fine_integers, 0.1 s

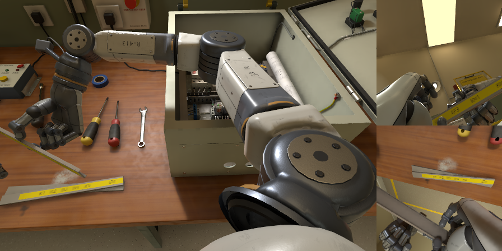R 452 3 961, -24 97 -1, -1 -1 -100, 11, tips 17 28 107, 18 64 108, 6 45 63, -10 43 56, -22 42 51. L 473 46 965, 22 -97 0, -1 0 -100, 22, tips 16 -21 106, 17 -73 107, 6 -43 74, -10 -40 66, -21 -39 60. Camera 91 -55 1281, 42 -45 -79, -74 -68 0
45207,286,96114,-15714,-1802,1935,1082,1738,2834,10700,1800,6381,10799,626,4452,6282,-994,4296,5574,-2171,4171,5124,47277,4594,96517,-2460,21070,-21058,2243,1617,-2095,10642,1651,-7330,10721,615,-4347,7416,-990,-4006,6588,-2138,-3948,5957

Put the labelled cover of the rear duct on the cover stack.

45210,286,96120,-15714,-1803,1933,0,1745,3498,10326,1950,5497,10337,626,4454,6274,-1011,4280,5569,-2106,4084,5203,47531,3717,96499,-2473,21076,-21045,2307,1617,-2044,10655,1612,-7359,10724,617,-4350,7432,-994,-3996,6605,-2113,-3952,5973
